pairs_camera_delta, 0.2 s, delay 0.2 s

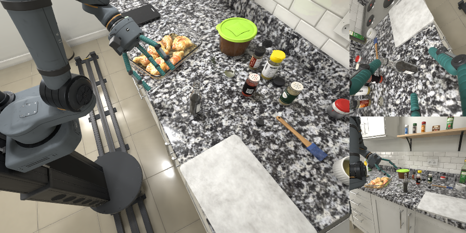R -47 -138 606, 65 72 26, -69 70 -21, 109. Camera 647, -6 -50 -86

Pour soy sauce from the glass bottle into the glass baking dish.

position x=+22 y=-1 z=+53 rotation rx=-12.3 ry=+3.2 rz=-11.6 grip=-1
